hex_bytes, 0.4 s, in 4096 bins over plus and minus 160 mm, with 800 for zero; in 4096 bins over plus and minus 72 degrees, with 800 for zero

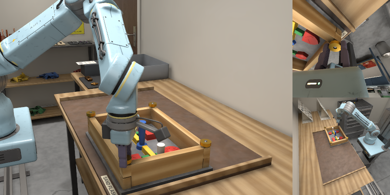R -48 344 572, 1 100 1, -18 1 -98, 29. Base. Camera 445, 0 32 95, 100 -1 0

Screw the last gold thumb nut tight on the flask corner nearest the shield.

7C57FD7F77FF7FFA36ADF800800800
